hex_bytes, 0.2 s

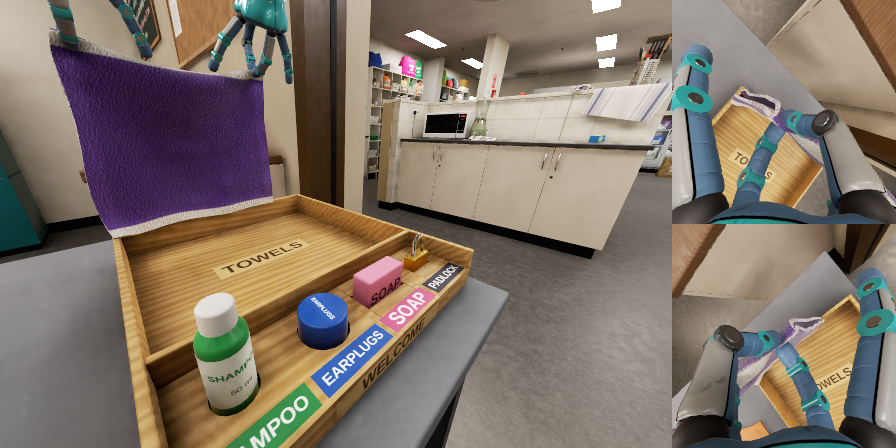R -154 -103 526, -35 87 35, 61 49 -62, 0, tips 0 -12 120, 76 0 122, 0 0 119, -76 0 122. L -326 -108 351, -36 86 36, -60 -51 61, 0, tips 0 6 122, 75 0 122, 0 -7 123, -75 0 122. Base. Camera 206, 0 37 93, 100 0 0

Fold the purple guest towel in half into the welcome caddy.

8017FD804800800800FFF8008008008008008008008008008008008007FF803804800800800FFF8008008008008008008008008008008008007C780E7C7
